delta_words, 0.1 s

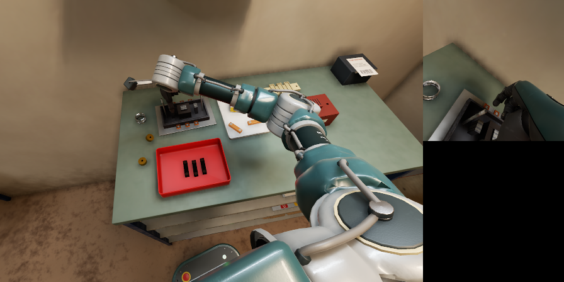R -148 518 499, -1 100 -1, -24 1 97, 41, tips 15 8 124, 15 85 126, 6 44 74, -10 41 65, -21 39 58. Base. Head -24 57. Camera 604, 0 84 54, 100 0 0

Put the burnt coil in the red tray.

R right 36 down 13 away 4 ccw 1 open 1t500500500i500500500m500500500r500500501l500500501 B500500500
